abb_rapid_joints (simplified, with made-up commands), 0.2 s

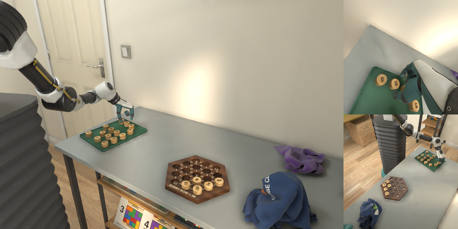R joints 33 -6 45 -38 -57 62, 603 -238 828, 0 0 -100, 71 -70 0, 28, tips 15 17 124, 15 77 126, 7 44 74, -10 40 66, -21 39 59. Torso joints 448. Base. Camera -492 -715 1359, 90 18 -40, 19 -98 -1
MoveAbsJ [33.4,-6.0,44.8,-38.3,-56.7,62.0], v10, fine, tool0;
g_MoveTo 28.5;
Set_thumb [15.0,16.9,124.4];
Set_index [14.7,77.2,125.8];
Set_middle [6.6,43.6,73.8];
Set_ring [-10.1,40.4,66.1];
Set_little [-21.5,38.6,59.4];
Set_torso [447.7];
Set_base [0.0,0.0,0.0];

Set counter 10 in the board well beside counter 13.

MoveAbsJ [34.0,-5.9,43.8,-38.1,-56.1,61.6], v20, fine, tool0;
g_MoveTo 28.4;
Set_thumb [15.0,17.1,124.3];
Set_index [14.7,78.0,125.3];
Set_middle [6.6,43.3,73.4];
Set_ring [-10.1,40.5,66.3];
Set_little [-21.3,39.1,59.2];
Set_base [0.1,0.0,0.0];
